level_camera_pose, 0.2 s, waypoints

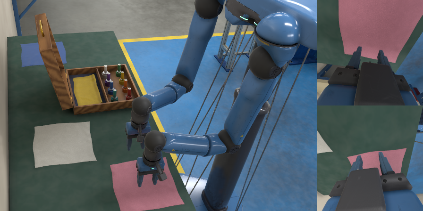R 24 1082 1016, -3 100 0, 96 3 28, 50. L 77 1082 833, -3 100 -1, 96 4 28, 50. Base. Camera 1162, 7 64 77, 99 -11 0
R506770504497600500596503528050 L519770458497600499596504528050 B500500500

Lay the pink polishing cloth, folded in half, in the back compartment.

R509775498499600500596501528050 L522775452498600500596502528050
